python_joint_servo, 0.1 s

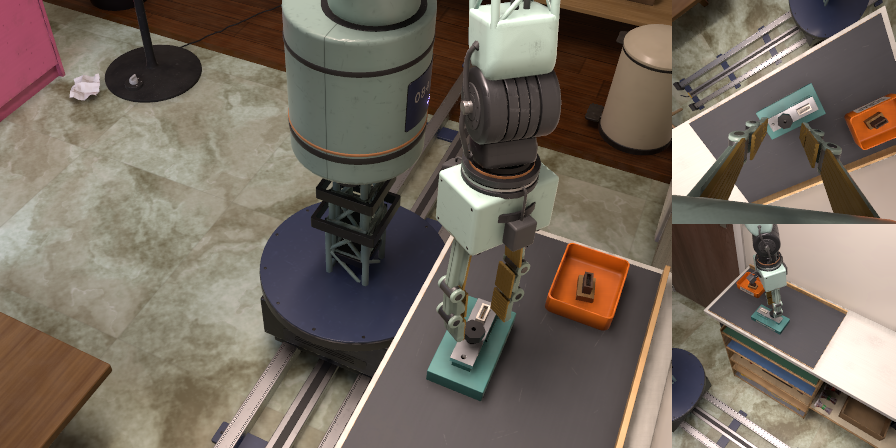R joints 52 38 124 0 13 164, 426 -516 126, 5 -7 -100, 59 80 -2, 65. Torso joints 160. Base. Camera 546 -1182 976, -31 62 -72, 90 44 -1
arm.servo_j([0.915, 0.656, 2.167, -0.005, 0.234, 2.867])
arm.gripper.move(0.065)
torso.move(0.160)
base.move(0.000, 0.000, 0.000)

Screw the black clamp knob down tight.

arm.servo_j([0.914, 0.611, 2.262, -0.084, 0.034, 2.946])
arm.gripper.move(0.080)
